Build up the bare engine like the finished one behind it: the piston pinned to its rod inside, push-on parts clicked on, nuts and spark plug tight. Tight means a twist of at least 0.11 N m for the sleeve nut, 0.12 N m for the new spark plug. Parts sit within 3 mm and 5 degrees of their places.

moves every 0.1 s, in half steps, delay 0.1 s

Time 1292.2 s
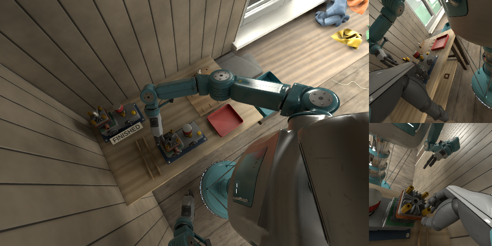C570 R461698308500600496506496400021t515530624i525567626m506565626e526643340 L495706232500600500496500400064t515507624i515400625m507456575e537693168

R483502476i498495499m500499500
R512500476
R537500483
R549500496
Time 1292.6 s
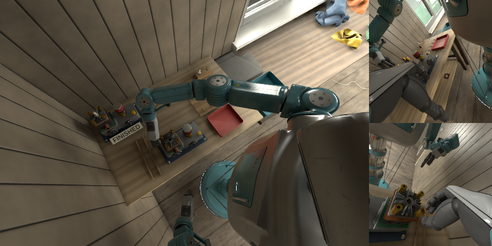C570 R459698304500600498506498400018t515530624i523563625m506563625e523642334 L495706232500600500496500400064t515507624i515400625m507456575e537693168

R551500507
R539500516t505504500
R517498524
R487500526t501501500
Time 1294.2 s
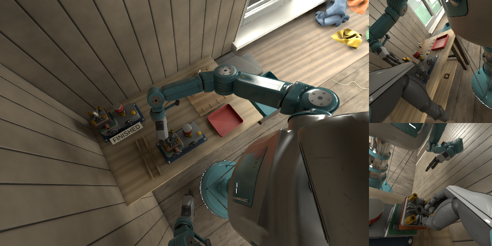C570 R468698306499600498505498400018t515530624i524563625m506564625e531645347 L495706233500600500496500400064t515507624i515400625m507456575e537693168

R464502520
R451500504
R445500495m499495499
R460500483m499494499
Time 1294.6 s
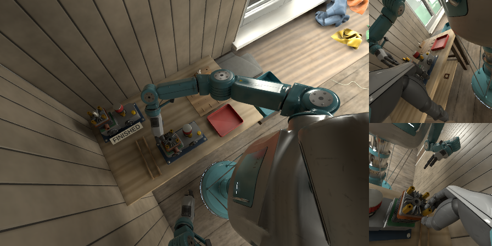C570 R461698308500600497506497400021t515530624i525566626m507566626e526643341 L495706232500600500496500400064t515507624i515400625m507456575e537693168

R482500478i499495499m500498500
R512500476
R535500482i500499500
R549500496m500501500
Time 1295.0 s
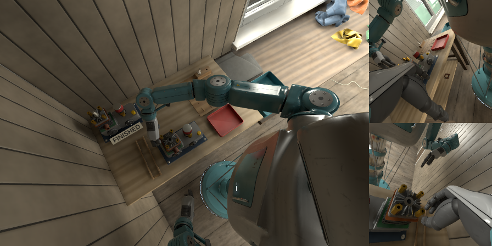C570 R459698304500600497506497400017t515530624i524563625m506563625e523642334 L495706232500600500496500400064t515507624i515400625m507456575e537693168

R552500508i500501500e542512569
R542500515e531504551
R517498524
R486500524
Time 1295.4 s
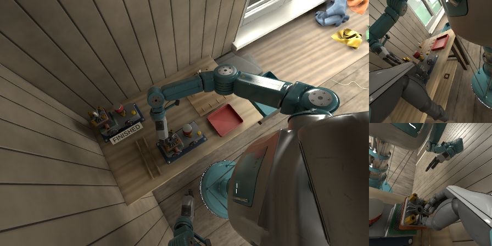C570 R468698306499600498505498400019t515530624i524563625m506564625e531645347 L495706233500600500496500400064t515507624i515400625m507456575e537693168

R461502520
R451500504
R447500496m500495499
R461500484m500494498
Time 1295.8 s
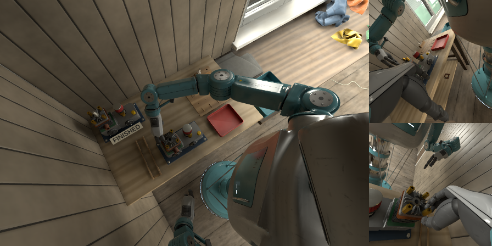C570 R461698308500600497506497400021t515530624i525567626m506566626e526643341 L495706232500600500496500400064t515507624i515400625m507456575e537693168

R483500476i499495499m500498499
R512500476
R535500482i500499500m500501500
R549502496
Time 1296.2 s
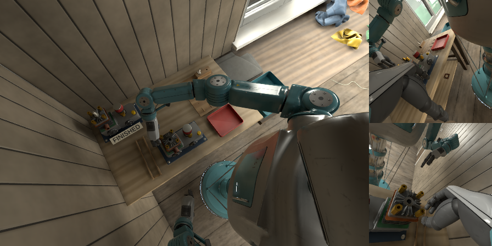C570 R459698304500600497506497400017t515530624i524563625m506563625e523642334 L495706232500600500496500400064t515507624i515400625m507456575e537693168

R552502508
R540502517e531506551
R517498524
R487500526
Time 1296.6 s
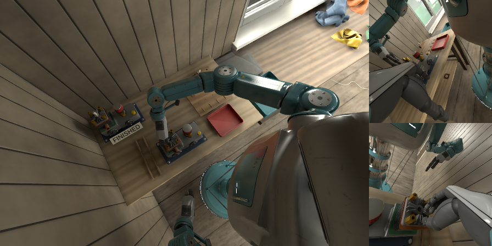C570 R468698306499600498505498400018t515530624i524563625m507563625e531645347 L495706233500600500496500400064t515507624i515400625m507456575e537693168

R461500520
R451500504
R445500495m499495499
R461500484m499493499
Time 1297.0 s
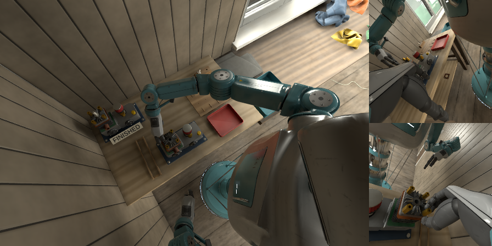C570 R461698308500600497506497400021t515530624i525566626m507566626e526643341 L495706232500600500496500400064t515507624i515400625m507456575e537693168

R483500476m500498500
R512500476
R535500482m500501500
R548502495
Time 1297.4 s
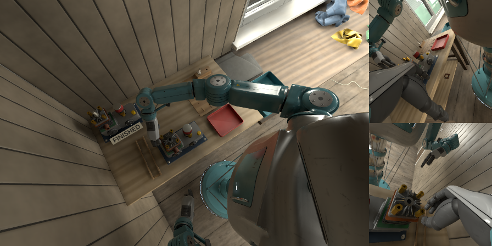C570 R459698304500600497505497400017t515530624i524563626m507563625e523642334 L495706232500600500496500400064t515507624i515400625m507456575e537693168

R552500508
R540500517
R517498524e514496524
R486502524
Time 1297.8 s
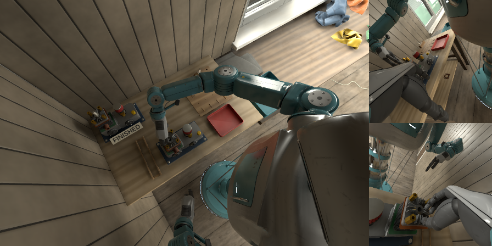C570 R468698306499600497505498400018t515530624i524563626m506563625e531646347 L495706233500600500496500400064t515507624i515400625m507456575e537693168

R462502518
R451500504
R447500496
R461500484m500494498
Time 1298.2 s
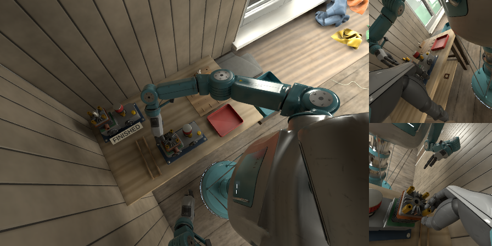C570 R461698308500600497506497400021t515530624i525567626m507566626e526643341 L495706232500600500496500400064t515507624i515400625m507456575e537693168

R483500476m500498500
R512500476
R535500482m500501500
R548502495
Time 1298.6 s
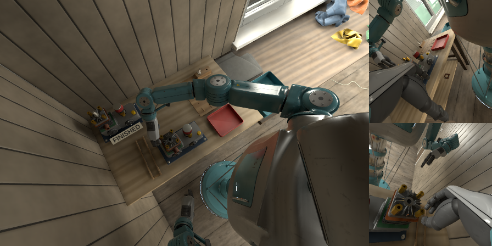C570 R458698304500600497506497400017t515530624i524563626m507563626e523642334 L495706232500600500496500400064t515507624i515400625m507456575e537693168

R552500508
R542500508e531506548
hold
hold
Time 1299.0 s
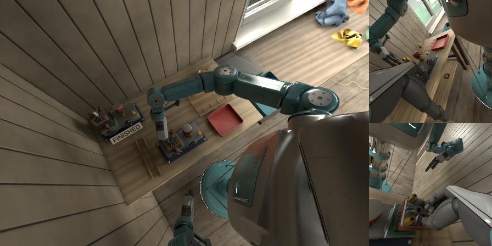C570 R468698305499600498505498400018t515530624i524563626m507563625e531645347 L495706233500600500496500400064t515507624i515400625m507456575e537693168

hold
R500500500
R502500504
R499500514
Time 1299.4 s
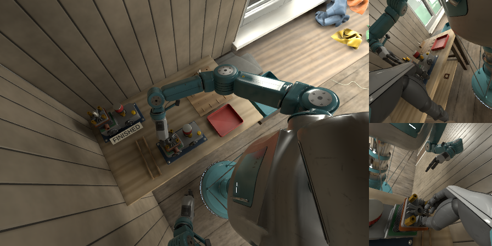C570 R468698305499600497505497400018t515530624i524563626m507563625e531645348 L495706233500600500496500400064t515507624i515400625m507456575e537693168

R491500524
R474500523
R457500512
R446500500
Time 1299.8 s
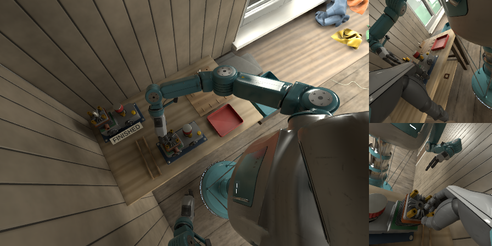C570 R465698308500600497506497400020t515530624i524563626m507568626e530644346 L495706233500600500496500400064t515507624i515400625m507456575e537693168

R452502490m499493498
R471500479
R496500476i499496499m500499500
R523500480
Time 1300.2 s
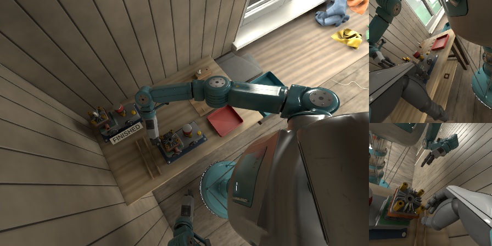C570 R457698305500600497506497400017t515530624i524563626m506562625e522641332 L495706232500600500496500400064t515507624i515400625m507456575e537693168

R543500488
R552502503m500501500
R550502512e537510563
R531500519t504505499
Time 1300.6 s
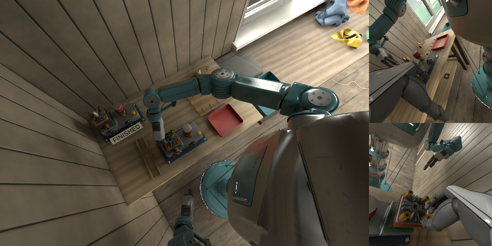C570 R465698304499600498505498400020t514528625i524563625m507563625e528645343 L495706233500600500496500400064t515507624i515400625m507456575e537693168

R502498527t501502500
R473500522
R454500512
R444500499
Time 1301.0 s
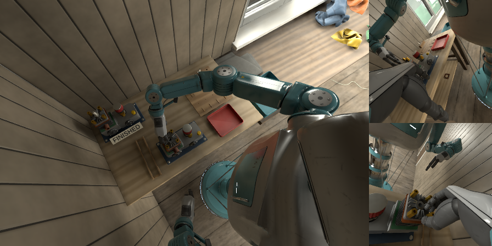C570 R465698308500600497506497400019t515531624i524563625m507568626e530644346 L495706233500600500496500400064t515507624i515400625m507456575e537693168

R452502490m499493498
R471500479
R497500475i499496499m500499500
R525498479i500499500
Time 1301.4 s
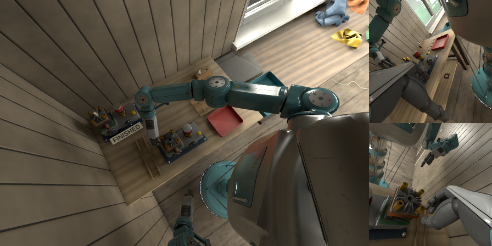C570 R457698305500600497506497400017t515531625i524563625m506562625e522641332 L495706232500600500496500400064t515507624i515400625m507456575e537693168

R544500489
R552502503
R548502513
R531500519t505504499e521500537
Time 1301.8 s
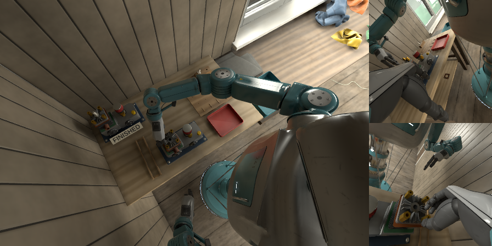C570 R465698304499600498505498400020t513528625i524563625m506563625e528645344 L495706233500600500496500400064t515507624i515400625m507456575e537693168

R503498525t501501499
R473500522i500501500
R454500512t499500500
R444500499
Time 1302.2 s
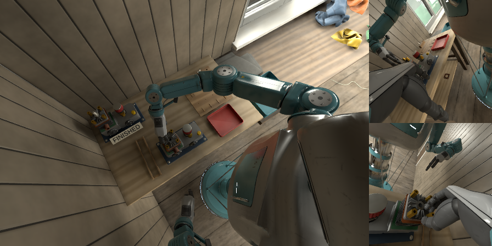C570 R465698308500600497506497400020t516530624i524563625m507567626e530644346 L495706233500600500496500400064t515507624i515400625m507456575e537693168

R452502490m499494498
R471500479i499496499
R497500475i499496499
R523500480
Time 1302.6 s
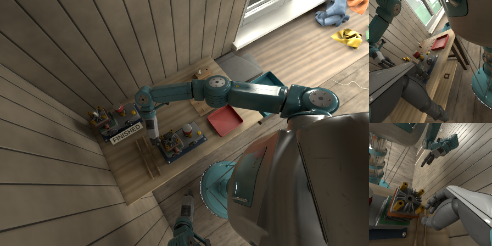C570 R457698305500600497506497400018t515530624i524564625m506563625e522641332 L495706233500600500496500400064t515507624i515400625m507456575e537693168

R543500491i499500500
R552502503m500501500
R548500510t503502500
R529500518t504504499i501500500
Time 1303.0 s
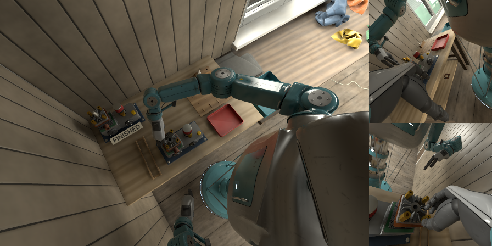C570 R465698304499600498505498400020t513528625i523563625m506563625e528644344 L495706233500600500496500400064t515507624i515400625m507456575e537693168

R501498524t502502500
R473502522t500501500
R454500512
R446500500m500497500
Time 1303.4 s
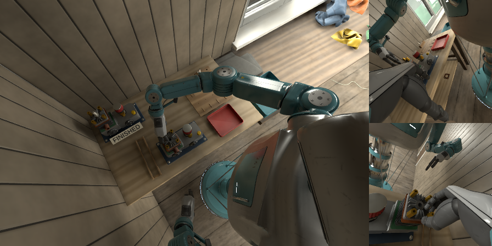C570 R465698308500600497506497400020t515531624i524563625m507568626e530645346 L495706233500600500496500400064t515507624i515400625m507456575e537693168

R453500491t500499500
R472500480i498496499m500497499
R497500475i498496499
R523500478i499499500e521510545
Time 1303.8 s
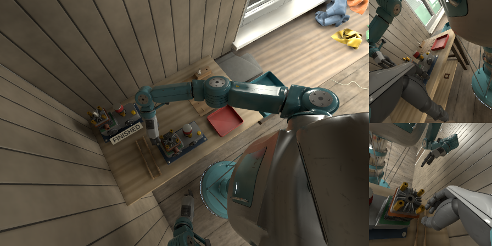C570 R457698305500600497506497400018t515530624i524563625m507563625e522641332 L495706232500600500496500400064t515507624i515400625m507456575e537693168

R543500488m500501500
R552500503
R542500511501500498500t503503500
R504502511503500500500t504506499
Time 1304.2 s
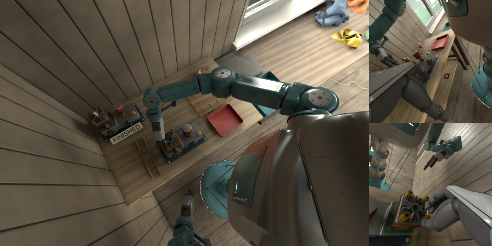C570 R465698304499600498505498400021t514527625i523563625m507563625e528644344 L495706233500600500496500400064t515507624i515400625m507456575e537693168

R473502509504500501500t501502500
R473500504503500500500
R490500502
Ri501500500
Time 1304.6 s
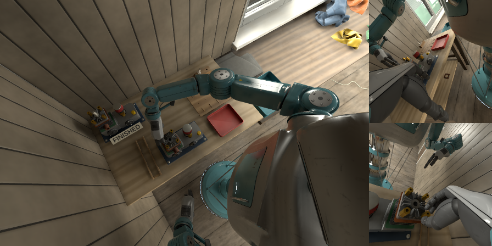C570 R462698306500600500505500400018t516531625i523563625m507564625e527643342 L495706232500600500496500400064t515507624i515400625m507456575e537693168

hold
Rt500502500i500499500m500499500
Rt500506500i500495500m500496500
hold
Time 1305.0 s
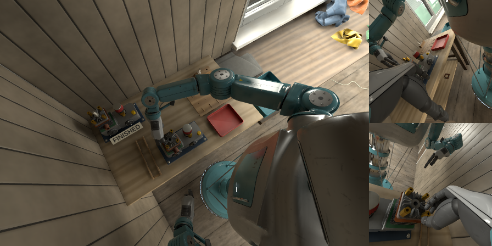C570 R462698306499600500505500400016t516531625i524562625m507563625e527643342 L495706233500600500496500400064t515507624i515400625m507456575e537693168

Rt499505500i500495500m500495500
Rt500500499i500495500m500495500
Rt500503499i500497500m500499500
Rt501513496i499495498m499496498
Rt502523492i498492496m499493496
